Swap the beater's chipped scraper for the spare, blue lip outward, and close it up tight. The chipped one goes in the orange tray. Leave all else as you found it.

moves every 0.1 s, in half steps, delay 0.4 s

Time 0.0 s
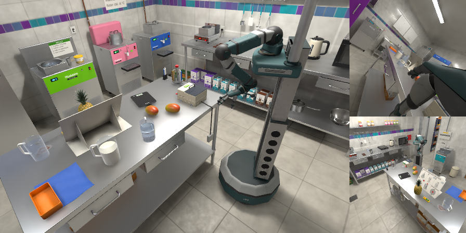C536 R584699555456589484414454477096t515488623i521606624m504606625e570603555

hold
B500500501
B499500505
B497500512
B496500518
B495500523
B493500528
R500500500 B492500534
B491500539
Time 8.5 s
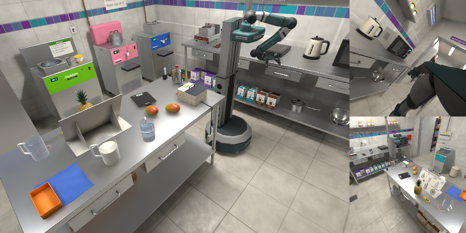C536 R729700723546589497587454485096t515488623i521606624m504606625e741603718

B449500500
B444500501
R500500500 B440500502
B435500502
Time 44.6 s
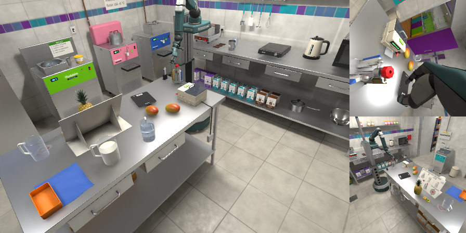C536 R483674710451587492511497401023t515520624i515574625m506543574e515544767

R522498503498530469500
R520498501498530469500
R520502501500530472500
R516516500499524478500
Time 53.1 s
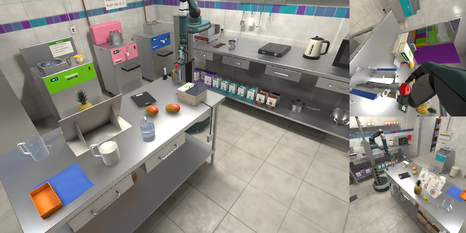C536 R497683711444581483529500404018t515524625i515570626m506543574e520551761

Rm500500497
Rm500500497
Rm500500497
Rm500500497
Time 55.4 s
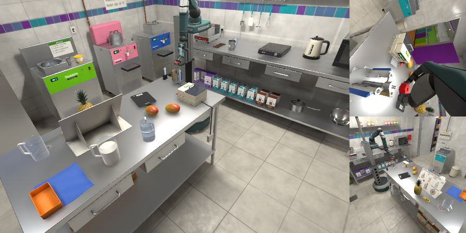C536 R495676711444581483528500404015t515526624i516566625m506545563e520544764

R400500493500518500500
R410502497500516500500
R432514497500510502500
R454530498500506502500
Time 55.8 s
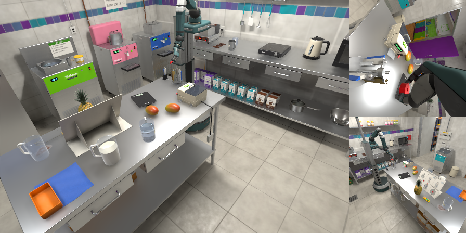C536 R482675710443581488520500402015t515526624i516566625m506545563e514545766

R476552501
R490572501500502500500
R496588499
R498600500
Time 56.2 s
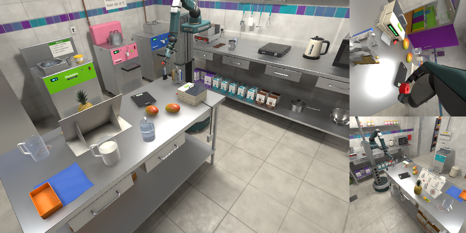C536 R462677709442581495509500400015t515526624i516566625m506545563e505552768

R498602500
R498600500
R500590500
R502580500
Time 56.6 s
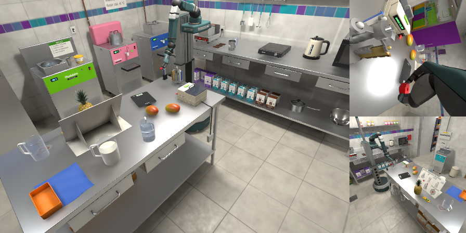C536 R460693709442581496507500400015t515526624i516566625m506545563e501568763

R502566500498500500500
R502554500
R502540500
R502530500
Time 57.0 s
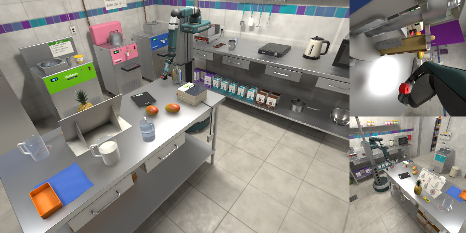C536 R459714709441581496507501400015t515526624i516566625m506545563e499587761

R500516498
R500504498500500500500
hold
hold
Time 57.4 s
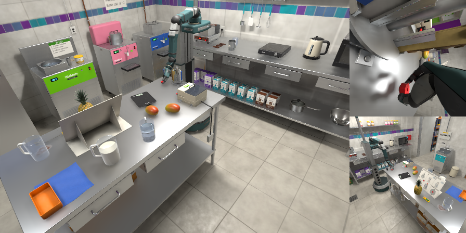C536 R459724709442581496507500400015t515526624i516566625m506545563e499595761

Rt501508498i501493498
Rt501500500i500499500
Rt500498500i500502500
Rt500496500i500504500
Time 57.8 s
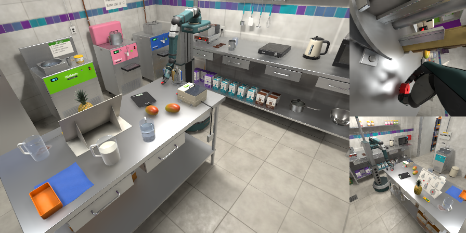C536 R459726709442581496507500400015t515526624i516566625m506545563e499597761

Ri500503500
hold
Ri500502500m500499504
Rm500498507
R500488500m500499509
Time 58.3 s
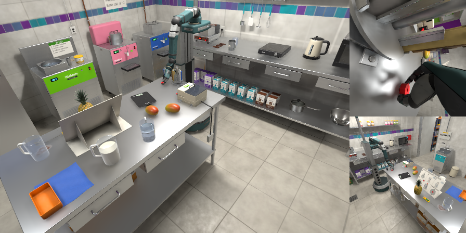C536 R459726709442581496507500400019t515523624i515568625m506545563e499597761

R500466500
R500440500m500501505
R502422500
R502410500
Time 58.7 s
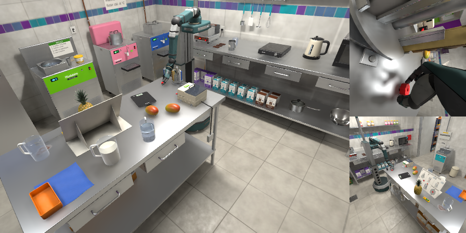C536 R459726709442581496507500400021t515521624i515571625m507543568e499597761

R502402500
R502400502
R502398502
R504408501500498500500
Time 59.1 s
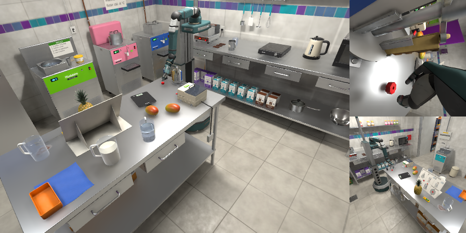C536 R460710709441581496507500400022t515521624i516572625m507544574e499580761

R506420501
R518442502502498500500
R534466502502494500500
R556484503500490500500
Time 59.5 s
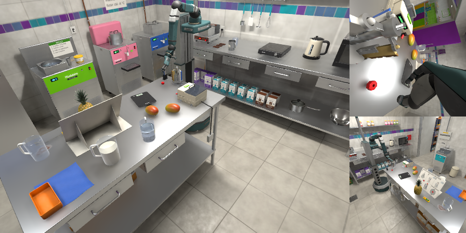C536 R460688709441581495507499400022t515521624i516572625m507544574e502561765

R576494506500488500500
R590500505500486500500
R596502506500484500500
R590502505500484500500
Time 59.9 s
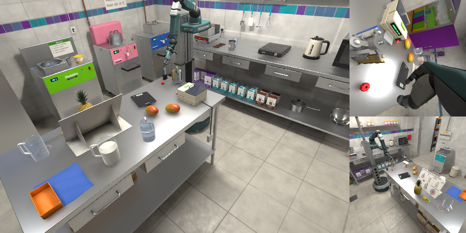C536 R466680709441581494511500401022t515521624i516572625m507544574e506553767

R578506504500484500500
R560516504500488500500
R538530503500492498500
R522538501
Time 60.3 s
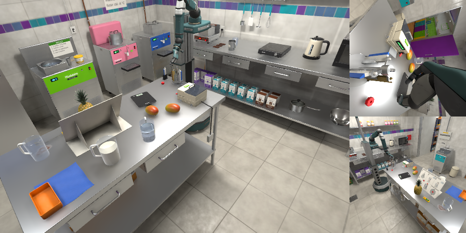C536 R487680710443581486523500403022t515521624i516572625m507544574e516549763

R508536499
R502524498
R502510500
hold
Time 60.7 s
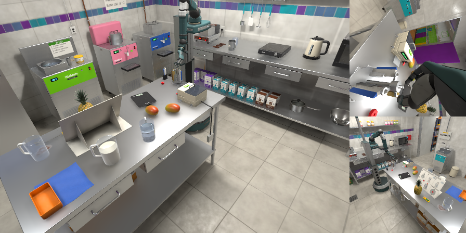C536 R496684711444581483529500404022t515521624i516572625m507544574e519551761

hold
hold
Rt500511500i500489500
hold
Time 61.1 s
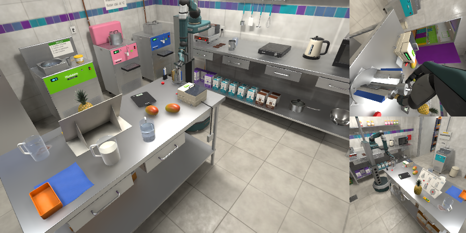C536 R497688711444581483529500404022t515521624i516572625m507544574e519556758

Rt500511500i500490500
Rt500502499i500498499
Rt501508497i501491496m500500497
Rt502515495i503485494
Rt502516495m500500497
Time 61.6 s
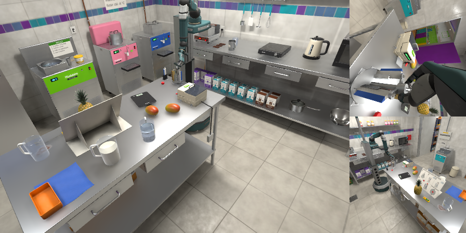C536 R497688711444581483529500404013t515527625i515566626m507544574e519556758

R500500500t502518495i503484495m500500497
Rm500500497
Rm500500497
Rm500500497
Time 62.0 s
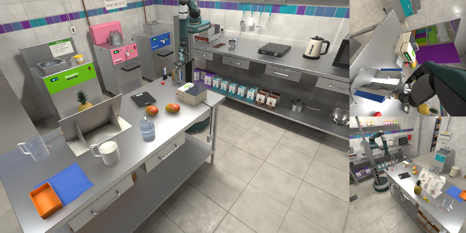C536 R496688711444581483529500404012t515527624i516564625m507544571e519556758

R500492500
R500476500m500500497
R500456500
R502438500m500500497
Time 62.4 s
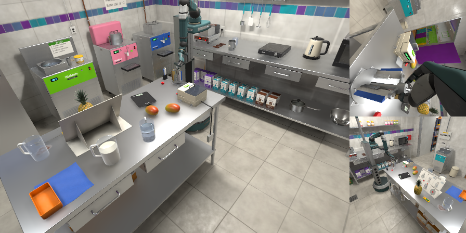C536 R496688711444581483529500404012t515528624i516564625m507544568e519556758

R506440497500498500500
R516456488500496500500
R532476474500492498500
R550490458502488498500
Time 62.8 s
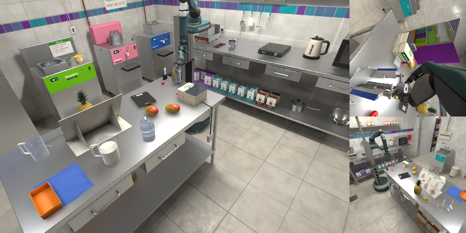C536 R496682711444581483529500404012t515528624i516564625m507544565e520552760

R563498448502486498500
R574498441501484496500
R569504446501486496500
R556516459500490498500
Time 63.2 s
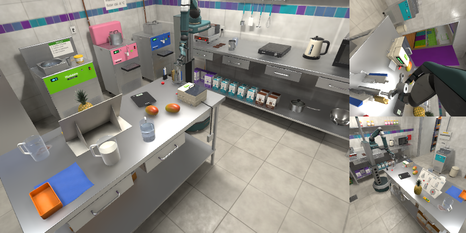C536 R501674707445581480533500406012t515528624i516564625m507544563e524543764

R538536473500494498500
R522558485500496498500
R511578489
R509594493500500498500
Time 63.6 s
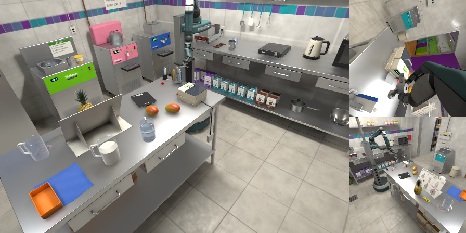C536 R515675695449583476543500410011t515528624i516564625m507544563e532545761

R509602493
R511602495500500498500
R509596495500500498500
R508586497500500498500
